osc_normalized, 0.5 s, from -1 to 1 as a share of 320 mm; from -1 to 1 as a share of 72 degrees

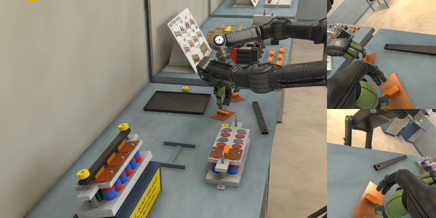R 439 -339 49, -1 0 -100, -58 82 0, 28, tips 15 26 125, 24 68 126, 6 68 125, -10 40 66, -22 39 60. L 484 -146 50, 0 0 -100, 51 86 0, 28, tips 15 -26 124, 24 -69 125, 6 -68 125, -10 -40 67, -21 -39 59. Base. Camera 460 1640 822, 14 -90 -40, -99 -14 -4

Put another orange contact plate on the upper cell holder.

[0.002, 0.007, 0.001, 0.000, 0.000, 0.000, 0.42, 0.000, 0.000, 0.000, 0.000, 0.000, 0.000, 0.000, 0.000, 0.000, 0.000, 0.000, 0.000, 0.000, 0.000, 0.000, 0.001, 0.007, 0.002, 0.000, 0.000, 0.000, 0.43, 0.000, 0.000, 0.000, 0.000, 0.000, 0.000, 0.000, 0.000, 0.000, 0.000, 0.000, 0.000, 0.000, 0.000, 0.000, 0.000, 0.000, 0.000]
